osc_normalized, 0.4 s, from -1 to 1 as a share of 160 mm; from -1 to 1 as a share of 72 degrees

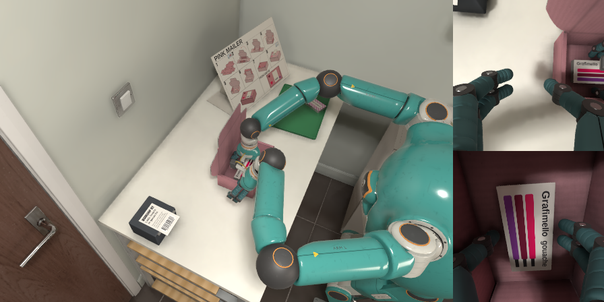R 582 -16 819, 0 0 -100, 100 2 0, 76, tips 0 -47 146, 12 46 147, -12 46 147. L 547 158 942, 43 2 -90, 2 -100 -1, 39, tips 0 29 145, 12 -28 147, -12 -28 147. Base. Camera 321 694 1880, 28 -56 -78, -90 -45 0

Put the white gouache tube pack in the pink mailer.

[0.000, 0.000, 0.069, 0.000, 0.000, 0.000, -0.15, 0.000, 0.053, 0.001, 0.000, -0.050, -0.003, 0.000, -0.052, -0.003, 0.000, 0.000, 0.000, 0.000, 0.000, 0.000, 0.37, 0.000, 0.000, 0.000, 0.000, 0.000, 0.000, 0.000, 0.000, 0.000, 0.000, 0.000, 0.000]
